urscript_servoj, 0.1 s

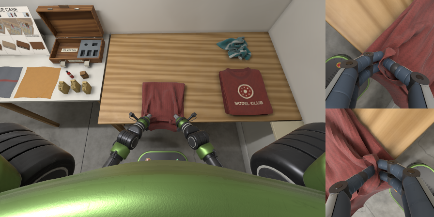R joints -26 -36 115 21 -18 134, 352 -107 43, 47 1 -88, -59 -74 -32, 2, tips 0 -16 145, 12 3 146, -12 3 145. L joints -27 -35 114 13 -17 142, 355 106 44, 47 1 -88, 61 -73 32, 0, tips 0 13 144, 12 -1 145, -12 -1 145. Torso joints 706. Base. Head 0 68. Camera 87 0 886, 37 0 -93, 0 -100 0
servoj([-0.4489, -0.6256, 1.9986, 0.3602, -0.3135, 2.3407]) # right
rq_move(251) # right
set_thumb([0.000, -0.016, 0.145]) # right
set_index([0.012, 0.003, 0.146]) # right
set_middle([-0.012, 0.003, 0.145]) # right
servoj([-0.4747, -0.6182, 1.9969, 0.2257, -0.3026, 2.4851]) # left
rq_move(255) # left
set_thumb([0.000, 0.013, 0.144]) # left
set_index([0.012, -0.001, 0.145]) # left
set_middle([-0.012, -0.001, 0.145]) # left
set_torso([0.706])
set_base([0.000, 0.000, 0.0000])
set_head([-0.0017, 1.1868])

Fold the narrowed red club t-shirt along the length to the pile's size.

servoj([-0.4464, -0.6244, 1.9998, 0.3631, -0.3209, 2.3387]) # right
rq_move(175) # right
set_thumb([0.000, -0.034, 0.145]) # right
set_index([0.012, 0.028, 0.147]) # right
set_middle([-0.012, 0.029, 0.147]) # right
servoj([-0.4720, -0.6174, 1.9997, 0.2304, -0.3106, 2.4815]) # left
rq_move(175) # left
set_thumb([0.000, 0.034, 0.145]) # left
set_index([0.012, -0.030, 0.146]) # left
set_middle([-0.012, -0.029, 0.146]) # left
set_head([-0.0017, 1.1844])
